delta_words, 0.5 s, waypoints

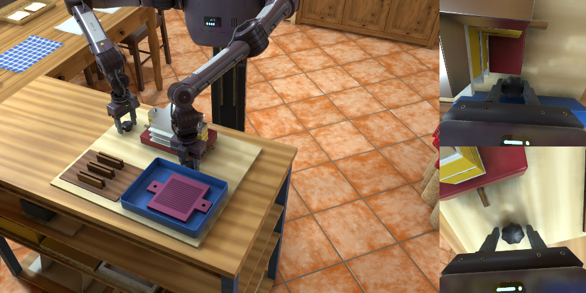R -368 1021 1265, 0 100 0, -63 0 -78, 58. L -117 1021 1041, 0 100 0, 89 0 -46, 42. Base. Camera 1052, -1 67 75, 100 2 0

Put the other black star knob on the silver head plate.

R right 1 up 3 tipaway 0 close 27 L up 4 tipaway 0 close 11 B500500500
